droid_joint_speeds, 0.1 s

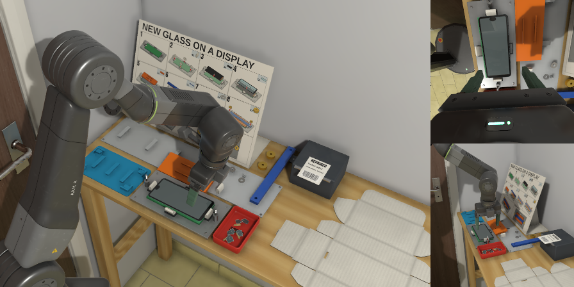R joints 47 35 89 14 60 67, 357 -344 76, 12 19 -97, 85 -53 0, 87. Torso joints 441. Camera -493 -339 1051, 72 -3 -69, -2 -100 2

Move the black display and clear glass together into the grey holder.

[-0.41, -0.04, 0.40, -0.68, -0.52, 0.78, 0.21, 0.000]
